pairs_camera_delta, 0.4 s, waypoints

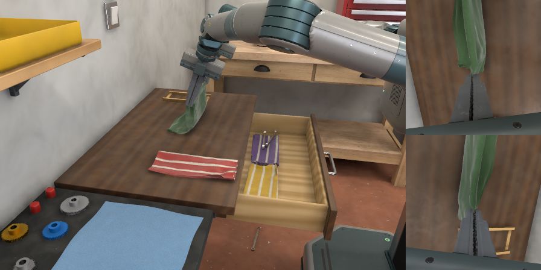R 10 -217 1313, -35 85 39, -92 -39 5, 3. L -43 -112 1103, -30 76 57, 92 38 -2, 2. Base. Camera 1333, 1 -89 -45

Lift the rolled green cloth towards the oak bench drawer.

R: position x=+101 y=+95 z=+22 rotation rx=+0.0 ry=+6.5 rz=-13.1 grip=-3 | L: position x=+102 y=+94 z=+22 rotation rx=-6.2 ry=+6.0 rz=-11.9 grip=+1 | base forward=+0 left=+0 turn_left=+0.0
